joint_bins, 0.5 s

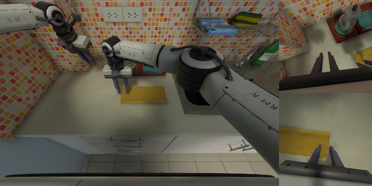R joints 89 -16 -100 41 -85 85 58, 524 95 32, 0 -3 -100, 2 100 -3, 37. L joints 110 38 -117 69 -74 63 13, 654 278 135, 33 -9 -94, -25 -97 1, 22. Torso joints 406. Base. Head 0 50. Camera 147 0 470, 64 0 -77, 0 -100 0

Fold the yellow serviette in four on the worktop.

125 127 126 127 127 125 128 73 128 128 128 128 128 128 128 43 128 128 128 128 128 128
